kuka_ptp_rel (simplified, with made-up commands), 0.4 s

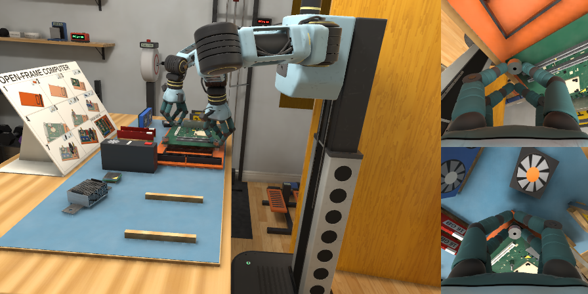R joints 92 34 -112 93 -94 70 18, 503 -155 55, 6 -6 -100, -75 -67 0, 0, tips 19 -10 128, 19 7 127, -19 18 131, -19 -17 131. L joints 87 34 -109 124 82 -64 -123, 305 40 58, -11 -17 -98, 84 -55 0, 19, tips 19 18 131, 19 -17 131, -19 -7 128, -19 7 127. Torso joints 748. Base. Camera 289 1030 396, 1 -94 -35, -100 -4 6

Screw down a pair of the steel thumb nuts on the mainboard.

R: PTP_REL {A1 0.13, A2 0.09, A3 -0.36, A4 0.21, A5 0.22, A6 -4.12, A7 -44.53}
R: GRIP(26.4)
R: SET_thumb({thumb_x 0.0, thumb_y -9.3, thumb_z 2.1})
R: SET_index({index_x 0.0, index_y 11.0, index_z 3.2})
R: SET_middle({middle_x 0.0, middle_y 12.4, middle_z 3.0})
R: SET_ring({ring_x 0.0, ring_y -14.6, ring_z 3.1})
L: PTP_REL {A1 -4.00, A2 1.81, A3 2.49, A4 3.87, A5 -13.41, A6 -2.54, A7 50.69}
L: GRIP(26.6)
L: SET_thumb({thumb_x 0.2, thumb_y 6.1, thumb_z 0.0})
L: SET_index({index_x 0.0, index_y -6.5, index_z 1.2})
L: SET_middle({middle_x 0.0, middle_y -5.5, middle_z 0.4})
L: SET_ring({ring_x 0.0, ring_y 5.3, ring_z 0.2})
